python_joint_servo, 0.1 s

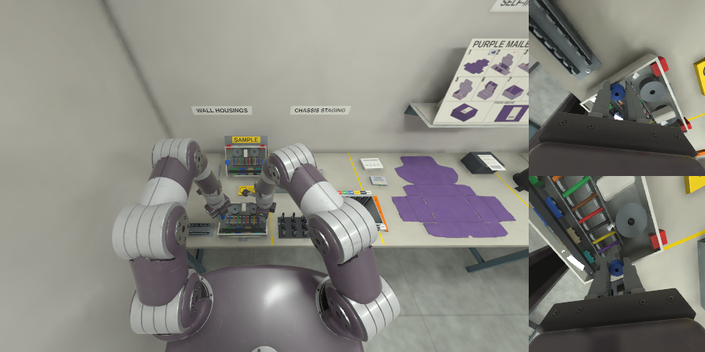R joints -28 43 32 85 0 20 134, 413 -1 61, 0 0 -100, 96 -27 0, 25. L joints 0 34 42 90 0 14 -135, 412 191 61, -1 0 -100, 72 -70 0, 25. Torso joints 800. Base. Head 0 52. Camera 20 0 850, 62 0 -78, 0 -100 0
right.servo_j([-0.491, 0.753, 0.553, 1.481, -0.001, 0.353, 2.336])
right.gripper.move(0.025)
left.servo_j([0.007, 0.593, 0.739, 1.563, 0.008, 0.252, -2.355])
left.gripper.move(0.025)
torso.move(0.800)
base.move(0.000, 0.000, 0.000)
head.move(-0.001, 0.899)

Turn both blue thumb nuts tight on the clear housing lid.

right.servo_j([-0.495, 0.757, 0.550, 1.475, -0.017, 0.365, 2.834])
right.gripper.move(0.012)
left.servo_j([0.010, 0.587, 0.747, 1.562, 0.036, 0.246, -2.865])
left.gripper.move(0.012)
